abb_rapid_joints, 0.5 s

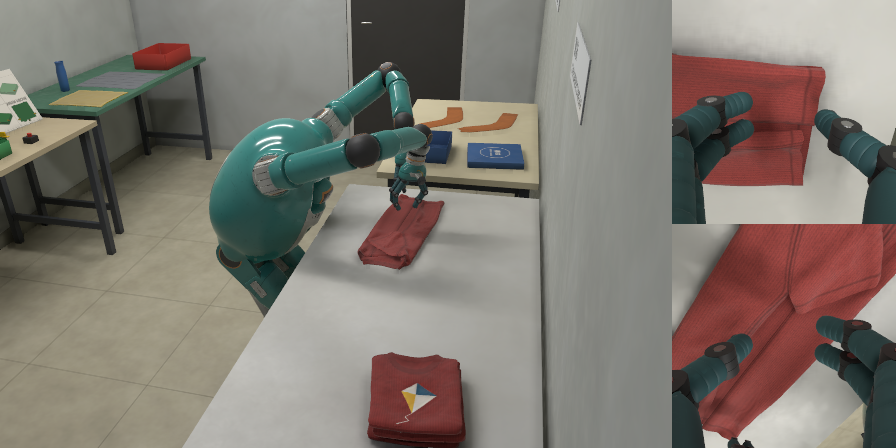R joints 139 45 -94 95 -59 84 37, 448 -17 116, -16 -5 -99, -78 -60 16, 47, tips 0 -32 145, 12 32 147, -12 31 146. L joints 148 85 -116 134 -75 70 158, 385 215 76, 1 0 -100, 5 100 0, 46, tips 0 32 146, 12 -31 147, -12 -31 147. Torso joints 361. Base. Camera 850 -1799 997, -30 83 -46, 95 32 -4
T_ROB_R: MoveAbsJ [138.7,44.6,-94.4,95.3,-59.0,84.1,37.3], vmax, fine, tool0;
T_ROB_R: g_MoveTo 46.8;
T_ROB_R: Set_thumb [0.0,-32.5,145.2];
T_ROB_R: Set_index [11.5,31.7,147.1];
T_ROB_R: Set_middle [-11.5,31.2,146.5];
T_ROB_L: MoveAbsJ [148.5,84.8,-115.7,134.4,-75.2,69.8,158.1], vmax, fine, tool0;
T_ROB_L: g_MoveTo 45.7;
T_ROB_L: Set_thumb [0.0,31.9,145.6];
T_ROB_L: Set_index [11.5,-31.0,146.7];
T_ROB_L: Set_middle [-11.5,-30.8,146.8];
Set_torso [360.8];
Set_base [0.0,0.0,0.0];

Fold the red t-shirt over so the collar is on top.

T_ROB_R: MoveAbsJ [136.9,31.5,-91.7,77.8,-62.3,86.9,21.1], vmax, fine, tool0;
T_ROB_R: g_MoveTo 46.9;
T_ROB_R: Set_thumb [0.0,-32.2,145.6];
T_ROB_R: Set_index [11.5,31.6,147.1];
T_ROB_R: Set_middle [-11.5,31.7,146.5];
T_ROB_L: MoveAbsJ [148.3,84.7,-115.8,134.4,-75.5,69.6,158.2], vmax, fine, tool0;
T_ROB_L: g_MoveTo 46.3;
T_ROB_L: Set_thumb [0.0,32.2,145.6];
T_ROB_L: Set_index [11.5,-31.4,147.0];
T_ROB_L: Set_middle [-11.5,-31.1,147.1];
Set_base [0.0,-0.1,0.0];
